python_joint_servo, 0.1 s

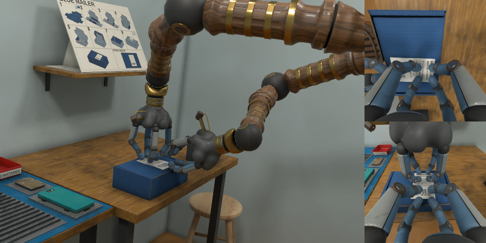R joints 18 67 -117 112 -1 -97 -115, 673 54 907, 88 -4 -47, -36 -69 -63, 27, tips 0 -23 179, 23 0 179, 0 23 179, -23 0 179. L joints 16 95 -122 75 103 -61 -80, 773 56 891, 1 0 -100, 71 71 1, 30, tips 0 25 178, 26 0 178, 0 -24 178, -25 1 178. Torso joints 373. Base. Camera 54 1140 1309, 47 -85 -21, -86 -50 11
right.servo_j([0.307, 1.175, -2.035, 1.947, -0.018, -1.692, -2.011])
right.gripper.move(0.027)
right.move_thumb(0.000, -0.023, 0.179)
right.move_index(0.023, 0.000, 0.179)
right.move_middle(0.000, 0.023, 0.179)
right.move_ring(-0.023, 0.000, 0.179)
left.servo_j([0.278, 1.655, -2.123, 1.314, 1.803, -1.056, -1.400])
left.gripper.move(0.030)
left.move_thumb(0.000, 0.025, 0.178)
left.move_index(0.026, 0.000, 0.178)
left.move_middle(0.000, -0.024, 0.178)
left.move_ring(-0.025, 0.001, 0.178)
torso.move(0.373)
base.move(0.000, 0.000, 0.000)

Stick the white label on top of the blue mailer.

right.servo_j([0.308, 1.177, -2.033, 1.947, -0.016, -1.691, -2.012])
right.move_thumb(0.000, -0.024, 0.179)
right.move_index(0.024, 0.000, 0.179)
right.move_middle(-0.001, 0.023, 0.180)
left.servo_j([0.272, 1.640, -2.130, 1.300, 1.803, -1.057, -1.408])
left.gripper.move(0.010)
left.move_thumb(0.000, 0.015, 0.173)
left.move_index(0.011, 0.000, 0.171)
left.move_middle(0.000, -0.010, 0.171)
left.move_ring(-0.010, 0.000, 0.171)
